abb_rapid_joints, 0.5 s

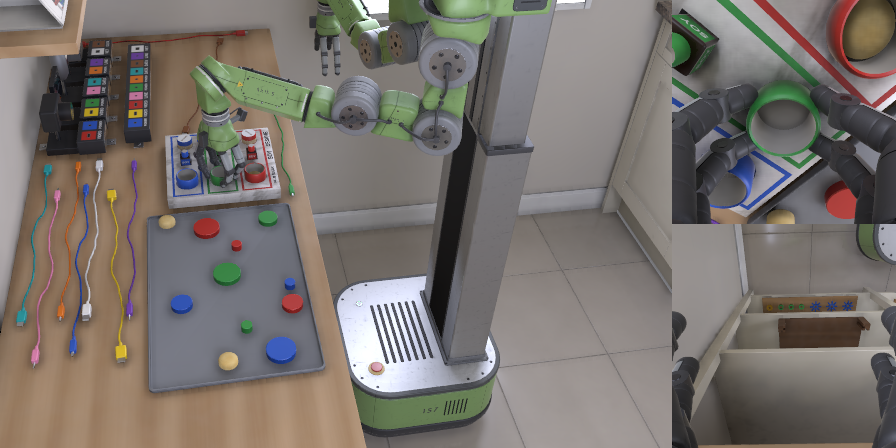R joints 73 -30 76 64 126 141 -37, 188 -543 -4, 0 0 -100, 0 100 0, 126, tips 18 -74 147, 18 74 147, -18 74 147, -18 -74 147. L joints -19 1 84 17 45 -127 15, 533 37 46, 0 0 -100, -65 76 0, 34, tips 19 24 146, 18 -25 146, -18 -25 146, -18 25 146. Torso joints 713. Base. Camera 551 1483 1157, -15 -74 -66, -98 17 3
T_ROB_R: MoveAbsJ [72.8,-30.3,75.8,63.7,125.6,140.6,-37.2], vmax, fine, tool0;
T_ROB_R: g_MoveTo 126.1;
T_ROB_R: Set_thumb [18.4,-73.8,146.7];
T_ROB_R: Set_index [18.4,73.7,146.7];
T_ROB_R: Set_middle [-18.4,73.7,146.7];
T_ROB_R: Set_ring [-18.4,-73.7,146.7];
T_ROB_L: MoveAbsJ [-19.5,0.9,84.0,16.8,45.3,-127.3,15.2], vmax, fine, tool0;
T_ROB_L: g_MoveTo 33.8;
T_ROB_L: Set_thumb [19.1,24.5,146.4];
T_ROB_L: Set_index [18.4,-25.3,146.5];
T_ROB_L: Set_middle [-18.4,-25.1,146.4];
T_ROB_L: Set_ring [-18.4,24.7,146.2];
Set_torso [712.7];
Set_base [0.0,0.0,0.0];

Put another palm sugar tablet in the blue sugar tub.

T_ROB_L: MoveAbsJ [-19.4,0.9,84.1,16.7,45.4,-127.4,15.2], vmax, fine, tool0;
T_ROB_L: g_MoveTo 52.7;
T_ROB_L: Set_thumb [18.4,34.2,146.4];
T_ROB_L: Set_index [18.4,-34.0,146.6];
T_ROB_L: Set_middle [-18.4,-33.9,146.5];
T_ROB_L: Set_ring [-18.4,33.8,146.2];
Set_base [0.0,0.1,0.0];
